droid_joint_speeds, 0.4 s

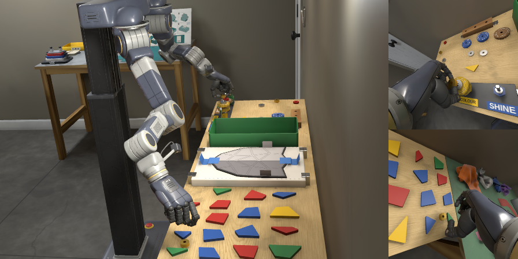R joints 55 45 43 58 2 -73 -59, 300 -718 73, 0 0 -100, 81 -58 0, 24, tips 16 20 106, 17 74 108, 6 44 74, -10 40 66, -22 39 60. L joints 89 48 -131 130 -3 -89 84, 335 231 105, 0 0 -100, -87 -49 0, 10, tips 18 -29 106, 18 -64 108, 6 -45 65, -10 -41 58, -22 -41 52. Torso joints 649. Base. Camera 537 -1763 775, -16 91 -38, 99 14 -8

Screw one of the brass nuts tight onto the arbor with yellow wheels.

[0.00, 0.00, 0.00, 0.00, 0.00, 0.00, 0.00, 0.75, 0.000, 0.000, 0.000, 0.000, 0.000, 0.000, 0.000, 0.000, 0.000, 0.000, 0.000, 0.000, 0.000, 0.000, 0.000, 0.00, -0.01, -0.04, -0.06, -0.03, 0.06, 0.03, 0.94, 0.000, 0.000, 0.000, 0.000, 0.000, 0.000, 0.000, 0.000, 0.000, 0.000, 0.000, 0.000, 0.000, 0.000, 0.000, 0.000, 0.000, 0.000, 0.000]
